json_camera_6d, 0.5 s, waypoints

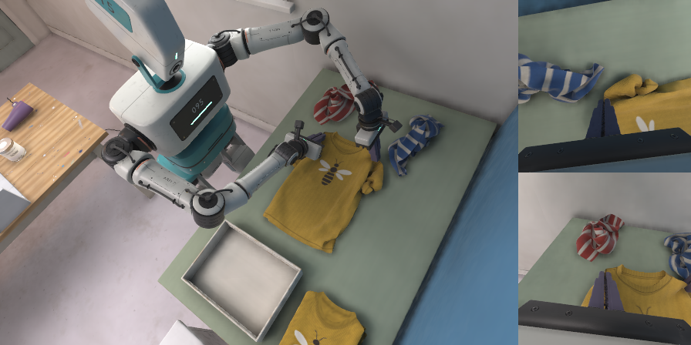R 232 -134 1152, 58 -30 76, 79 43 -43, 3. L 405 -55 1065, 37 57 74, -58 76 -30, 3. Base. Camera 1004, -20 -49 -85
{"right": {"position": [0.232, -0.134, 1.152], "rotation": [0.198, -0.852, -0.485, 0.793, 0.430, -0.431], "gripper": 0.003}, "left": {"position": [0.405, -0.055, 1.065], "rotation": [0.728, 0.318, -0.607, -0.580, 0.758, -0.299], "gripper": 0.003}, "base": [0.000, 0.000, 0.000]}

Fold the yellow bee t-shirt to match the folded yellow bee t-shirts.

{"right": {"position": [0.244, -0.138, 1.168], "rotation": [0.199, -0.851, -0.486, 0.790, 0.432, -0.434], "gripper": 0.002}, "left": {"position": [0.417, -0.059, 1.082], "rotation": [0.731, 0.322, -0.601, -0.581, 0.756, -0.302], "gripper": 0.004}, "base": [0.000, 0.000, 0.000]}
